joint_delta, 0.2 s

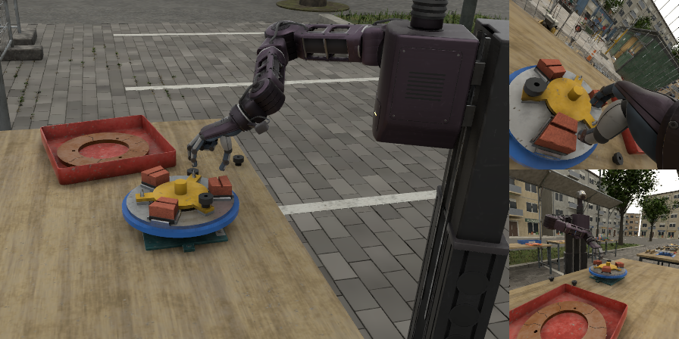R joints 86 27 -108 121 27 -74 96, 478 19 139, 17 6 -98, 95 24 18, 50, tips 13 8 104, 20 70 105, 5 71 105, -9 34 55, -18 33 50. Torso joints 739. Base. Camera 200 1108 651, 14 -90 -42, -98 -17 4

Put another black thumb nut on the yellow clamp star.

R523588479542518514503497t500501500i500499500m500500500r500500500l499500499 T499 B500500500
